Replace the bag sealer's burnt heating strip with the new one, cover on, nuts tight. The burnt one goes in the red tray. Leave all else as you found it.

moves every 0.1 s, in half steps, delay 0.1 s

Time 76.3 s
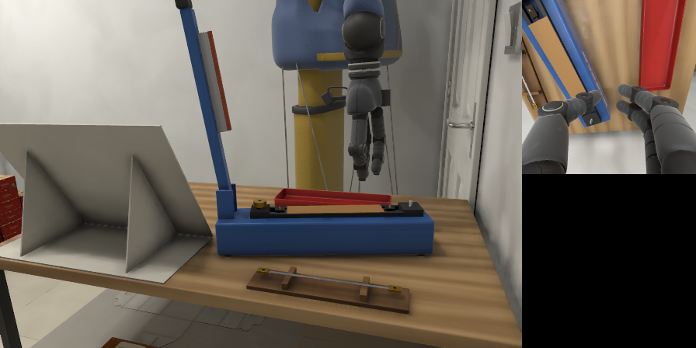C515 R551554451504600498553500585026t500475677i515524678m485524679e488393510

R452490488499586499500
R452490488499586499500
R453490490497586500500
R455492488497584500500
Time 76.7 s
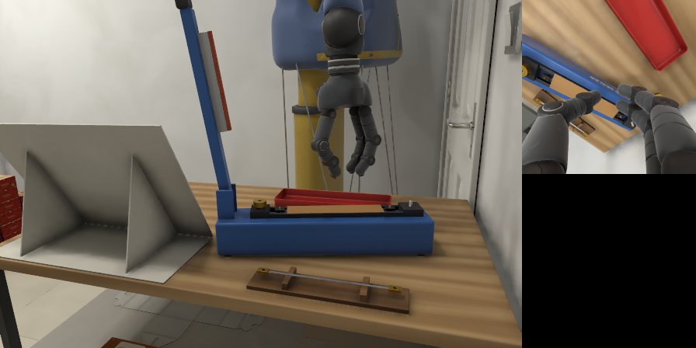C515 R540552448502600495594499534026t500475677i515524678m485524679e485390513

R456492487497584500500
R455492486497586500500
R453492487497586503500
R455490486497586503500
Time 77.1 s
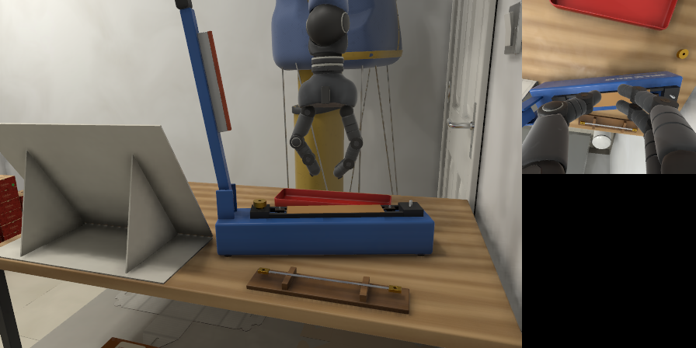C515 R530551444498600493596500471026t500475677i515524678m485524679e483389515

R453490487499586501500
R453490487499586501500
R452490488497586503500
R452490488497586503500
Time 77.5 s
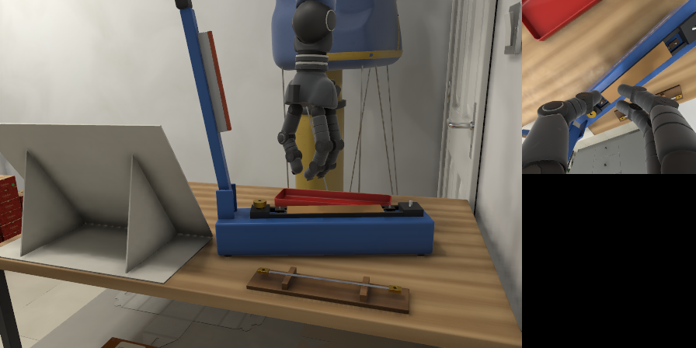C515 R520549441493600495558500418026t500475677i515524678m485524679e481391516

R451492487500586503500
R448492490500584503500
R448492490500582503500
R448498493500576503500
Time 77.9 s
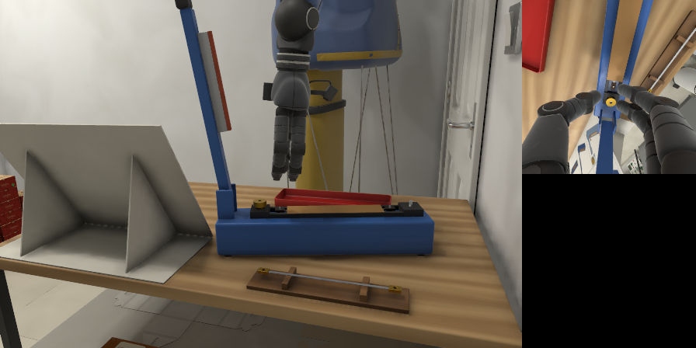C515 R509548438490599501497500400026t500475677i515524678m485524679e480394516

R456506495500564503500
R470514498499542501500
R483518503500522500500
R493510504500510500500
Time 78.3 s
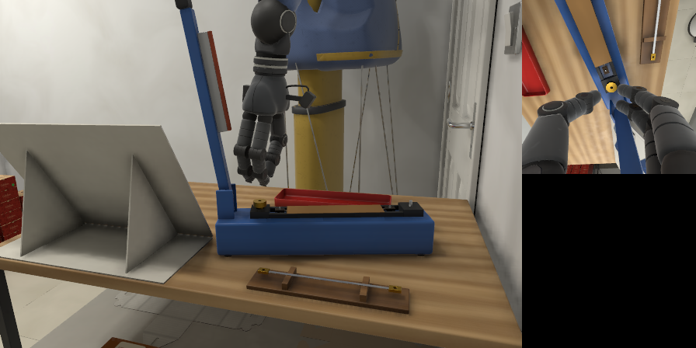C515 R500550436490599506452500412026t500475677i515524678m485524679e480397515

hold
hold
R500496503
hold
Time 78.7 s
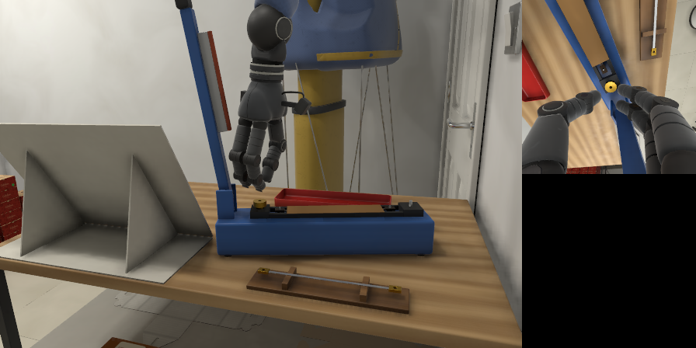C515 R499552436490599507448501415026t500475677i515524678m485524679e480398515

hold
hold
R499510501499496501500
R497526503499492501500
R500536503499490501500
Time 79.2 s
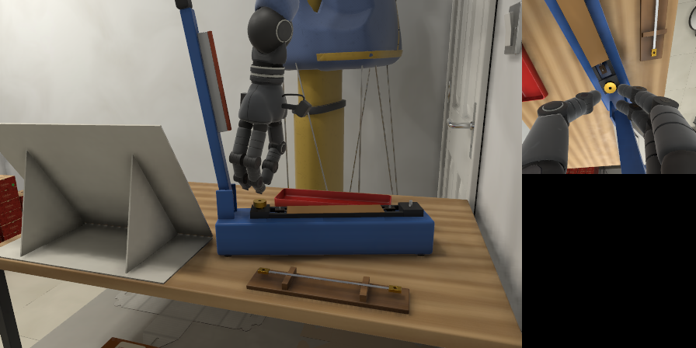C515 R499554436490599506450500414026t500475677i515524678m485524679e480399514

R500536503499492501500
R500528503
R500516503t500505500i500495500m500495500
R499506504i500494500m500494500
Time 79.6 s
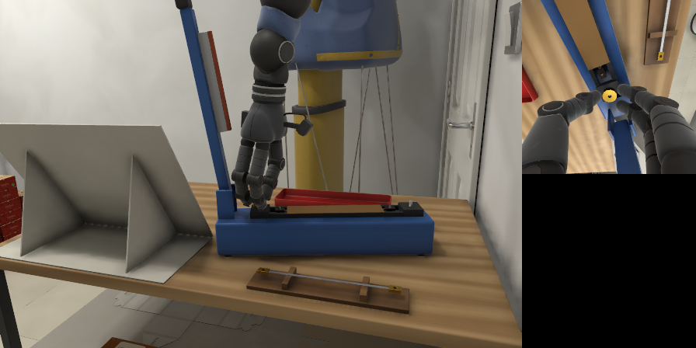C515 R499562435489599506453500412025t500475677i515524678m485524679e482403512

Rt500506500i500494500m500494500
Rt500500499i500494500m500494500
Ri500494500m500494500
R500498503t500500499i500493499m500493499
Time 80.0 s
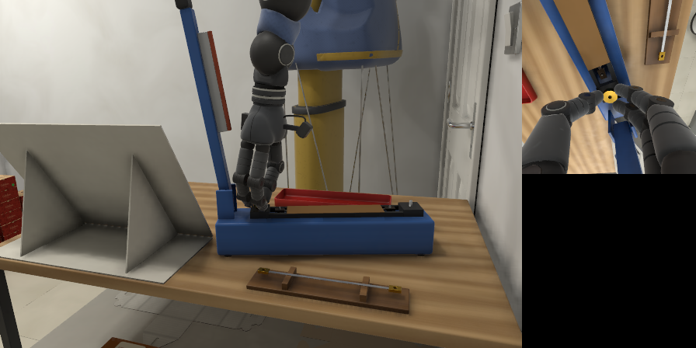C515 R499562436489599505453499412016t500479677i515518679m485517679e482404512

Rt500506498i500496498m500497498
Rt500514496i500492496m500493496
Rt500520492i500487494m500488494
Rt500520492i500486494m500486494
R500496503500498500500
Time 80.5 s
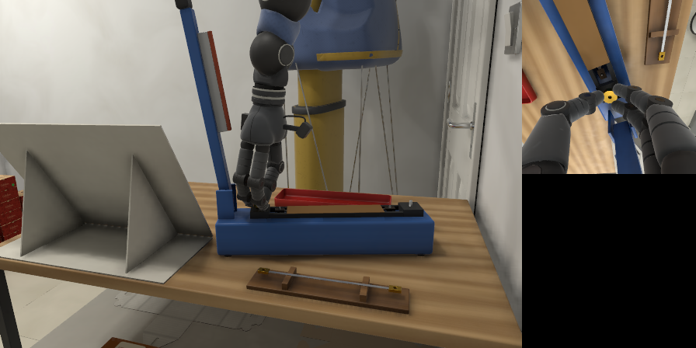C515 R499562436489599505453499412012t500481676i515516678m485515678e482404512

R500496503500494500500m500485494
R500496503500484500500
R500496503500460500500i500485494
R499496504500436500500
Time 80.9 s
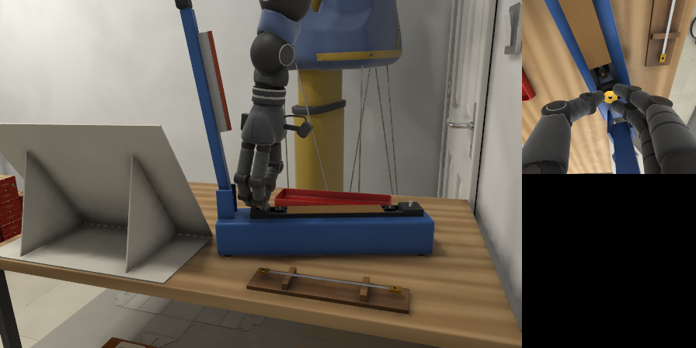C515 R499562436488599505459499409011t500481676i515516678m485515678e482403512

R499496504500420500500e499496501
R499496504500410500500
R497496503500406500500
R497496503500408500500
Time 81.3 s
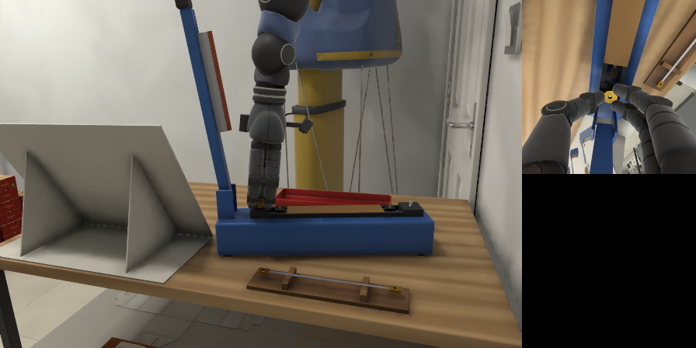C515 R498562436487599499505500400011t500481676i515515678m485514678e481399513

R497496503500416500500
R497498503500428500500t500514495i500489496m500490496
R499496501500452500500t500505499i500496499m500496499
R499496501500476500500t500499500i500501500m500501500
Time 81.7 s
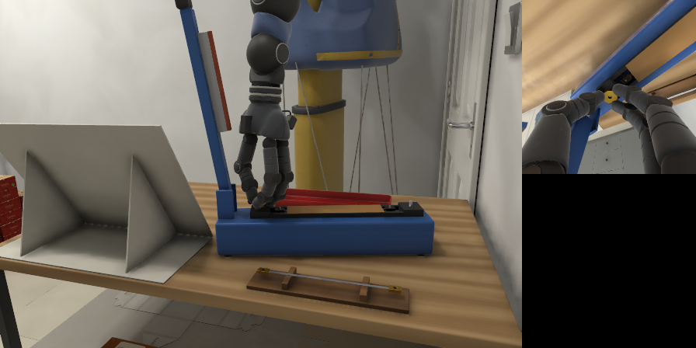C515 R498562436491599491570500429011t500481676i515515678m485514678e482393514

R499498501500490500500t500498500i500502500m500502500
Rt500497500i500503500m500503500
Rt500496500i500504500m500504500
Rt500495500i500507500m500508500
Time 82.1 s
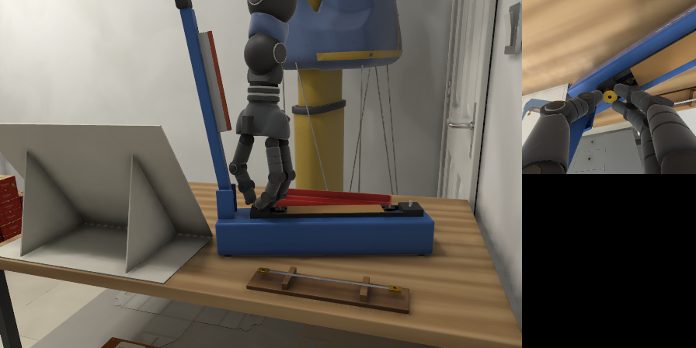C515 R498562436492599490578500437016t500478677i515518678m485516678e482393514

Rt500498500m500506500
Ri500503500
hold
hold
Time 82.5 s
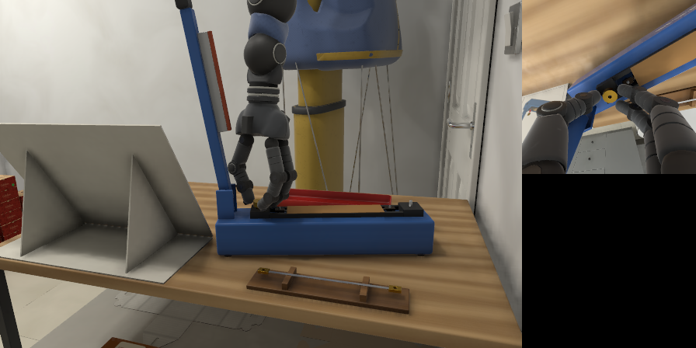C515 R498563436492599490578500437026t500475677i515524678m485523678e482393514

R501496504500536500500
R503496506500574500500
R504498504499590499500
R503498503499594499500
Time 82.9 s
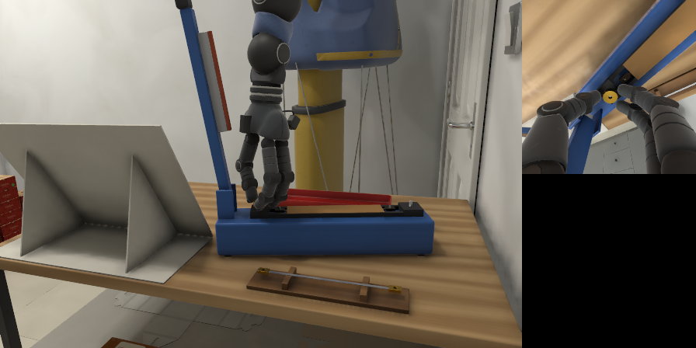C515 R498562436490599494551500414026t500475677i515524678m485523678e482395514

R501498501500594500500
R501496501500592500500t500504500i500496500m500496500
R501496501500586500500t500505500i500495500m500495500
R501496501500572500500t500505500i500495500m500495500
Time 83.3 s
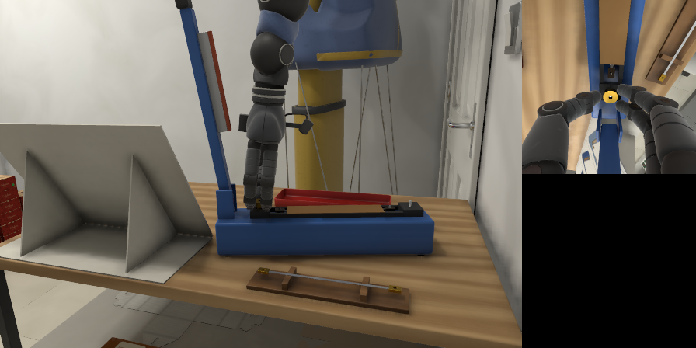C515 R499562436488599501484500401022t500477677i515522678m485522678e482400513

R500496503500548500500t500505500i500495500m500495500
R500498503500524500500t500502499i500499499m500498499
R500498503500504500500t500506497i500496498m500495498
R500498503501486501500t500511495i500493497m500492496
